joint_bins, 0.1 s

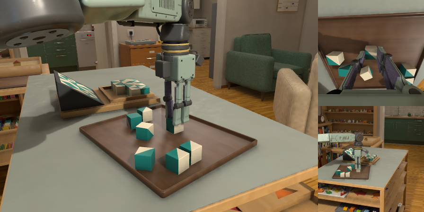R joints 53 107 -90 97 -73 88 32, 744 -27 50, 0 0 -100, 21 -98 0, 31. Torso joints 577. Base. Camera 472 -538 272, 38 86 -33, 91 -41 -2

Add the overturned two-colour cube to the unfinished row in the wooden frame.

128 129 129 127 129 129 128 59 128 128 128 128
